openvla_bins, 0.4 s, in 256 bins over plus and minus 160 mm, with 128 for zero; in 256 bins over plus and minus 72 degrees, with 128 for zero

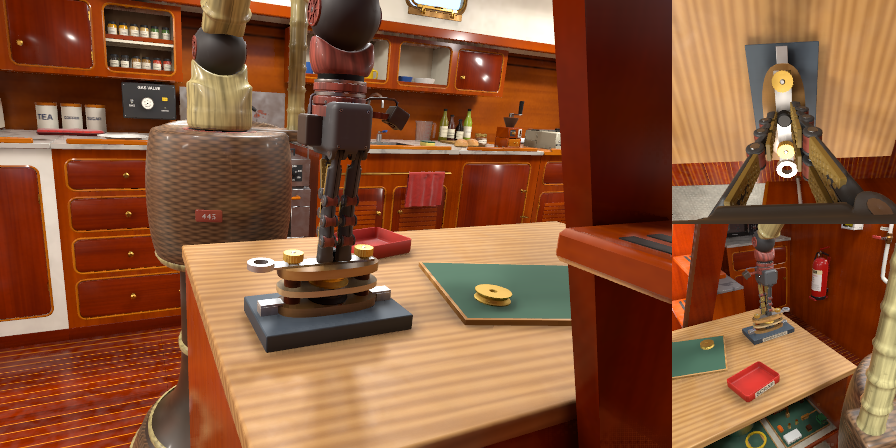R -7 25 601, -6 97 25, 39 26 -88, 18. Base. Camera 285, 6 -97 -25

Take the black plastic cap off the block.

128 123 127 128 128 128 0 128 128 128
